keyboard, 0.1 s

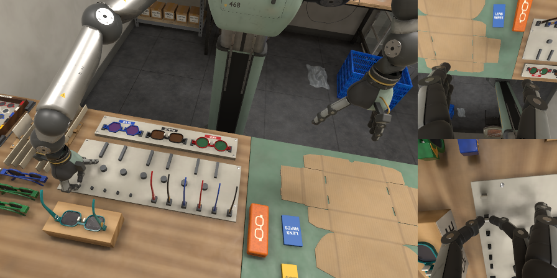R -371 789 408, 0 100 0, 17 0 99, 7, tips 0 -14 144, 23 89 140, 0 11 146, -23 89 140. L 399 488 448, 0 100 0, -99 0 16, 126, tips 0 76 145, 23 -74 147, 0 -74 147, -23 -74 147. Base. Camera 815, 6 79 61, 100 -8 0

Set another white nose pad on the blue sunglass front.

R> d2 r8 w4 x7
